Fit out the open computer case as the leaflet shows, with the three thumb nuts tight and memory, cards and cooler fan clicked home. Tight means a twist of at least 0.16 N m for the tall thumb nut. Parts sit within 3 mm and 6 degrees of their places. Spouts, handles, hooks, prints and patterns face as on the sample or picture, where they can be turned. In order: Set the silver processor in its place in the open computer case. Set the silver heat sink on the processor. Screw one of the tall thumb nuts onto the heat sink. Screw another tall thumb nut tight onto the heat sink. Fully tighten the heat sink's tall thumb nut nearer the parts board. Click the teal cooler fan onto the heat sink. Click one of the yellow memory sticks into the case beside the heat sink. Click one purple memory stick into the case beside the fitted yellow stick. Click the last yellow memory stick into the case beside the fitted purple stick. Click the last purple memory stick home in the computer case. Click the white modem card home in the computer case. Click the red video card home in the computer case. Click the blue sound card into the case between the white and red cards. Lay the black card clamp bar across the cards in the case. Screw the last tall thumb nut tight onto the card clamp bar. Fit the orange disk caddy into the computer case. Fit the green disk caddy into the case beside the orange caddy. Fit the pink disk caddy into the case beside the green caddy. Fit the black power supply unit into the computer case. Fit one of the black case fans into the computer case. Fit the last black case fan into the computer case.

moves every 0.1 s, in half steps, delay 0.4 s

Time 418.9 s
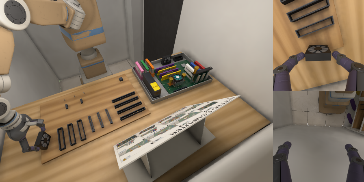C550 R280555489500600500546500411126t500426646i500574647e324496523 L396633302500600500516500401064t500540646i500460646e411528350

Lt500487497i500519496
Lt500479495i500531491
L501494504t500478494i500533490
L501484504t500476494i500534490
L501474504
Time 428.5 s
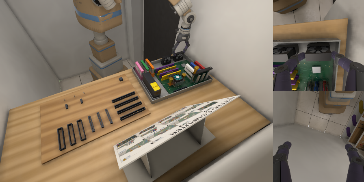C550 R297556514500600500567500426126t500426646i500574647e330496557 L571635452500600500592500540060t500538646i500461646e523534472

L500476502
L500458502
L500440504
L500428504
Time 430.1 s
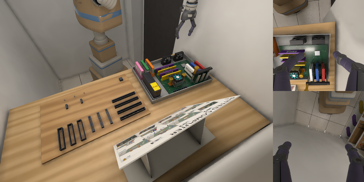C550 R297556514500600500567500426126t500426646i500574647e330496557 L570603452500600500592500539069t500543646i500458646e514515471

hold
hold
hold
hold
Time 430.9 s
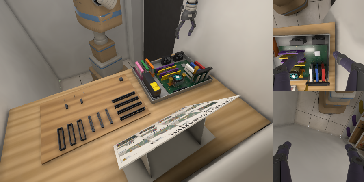C550 R297556514500600500567500426126t500426646i500574647e330496557 L570603452500600501592500540069t500543646i500458646e514515471

done
